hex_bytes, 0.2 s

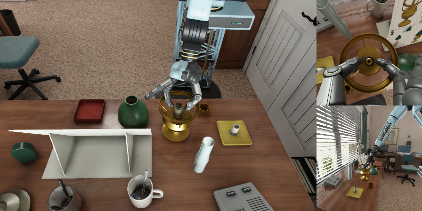R 91 578 519, -14 88 -45, -96 0 30, 38, tips 0 -33 175, 30 125 157, 0 29 177, -30 121 160. Camera 754, 1 75 66, 100 -1 0

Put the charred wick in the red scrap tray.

800800800800800800C6D80083E80480080080080079C803800800800
